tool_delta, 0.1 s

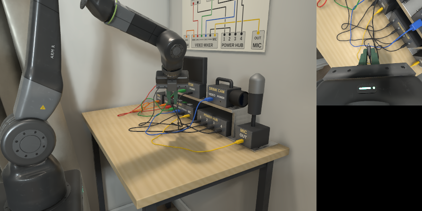R 47 216 842, 2 89 45, 100 1 -6, 11. Base. Camera 375, -1 27 96, 100 3 0

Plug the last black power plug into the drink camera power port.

R497529498484500530489 B500500500
